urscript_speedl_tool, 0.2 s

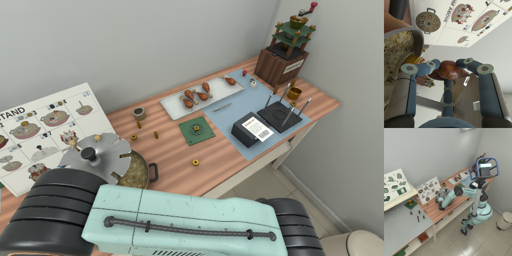R -373 542 275, 4 -1 100, 0 -100 -1, 36, tips 0 -26 146, 23 13 146, -23 13 146. Base. Head -32 52. Camera 670, 0 79 62, 100 0 0

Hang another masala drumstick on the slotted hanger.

speedl(in_tool([-0.043, -0.006, -0.025, 0.00, 0.00, 0.00]), a=5)
rq_move(216)
set_thumb([0.000, 0.000, 0.000])
set_index([0.000, 0.000, 0.000])
set_middle([0.000, 0.000, 0.000])
set_base([0.000, 0.000, 0.00])
set_head([0.00, 0.00])
